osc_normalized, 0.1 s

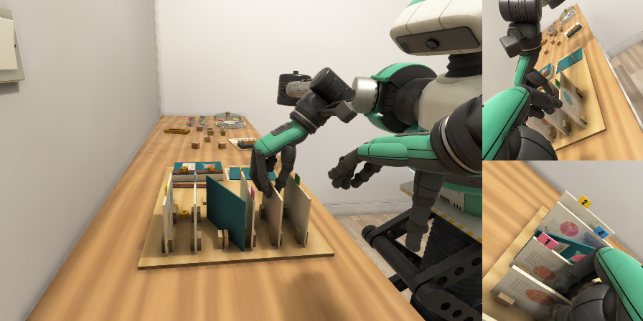R 501 55 97, 0 -1 -100, 100 3 0, 1, tips 15 37 125, 24 54 126, 7 54 126, -10 40 66, -21 39 60. L 396 241 154, 5 -25 -97, -20 95 -26, 96, tips 15 12 123, 21 -106 124, 4 -106 125, -13 -107 122, -28 -104 102. Base. Camera 626 559 330, -12 -94 -32, -99 11 3

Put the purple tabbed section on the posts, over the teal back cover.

[-0.001, -0.008, 0.012, 0.000, 0.000, 0.000, 0.99, 0.006, 0.037, -0.019, 0.001, -0.020, -0.006, 0.000, -0.018, -0.007, 0.000, 0.000, -0.013, 0.000, 0.000, -0.013, 0.000, 0.000, 0.000, 0.000, 0.000, 0.000, -1.00, 0.000, 0.000, 0.000, 0.000, 0.000, 0.000, 0.000, 0.000, 0.000, 0.000, 0.000, 0.000, 0.000, 0.000, 0.000, 0.000, 0.000, 0.000]
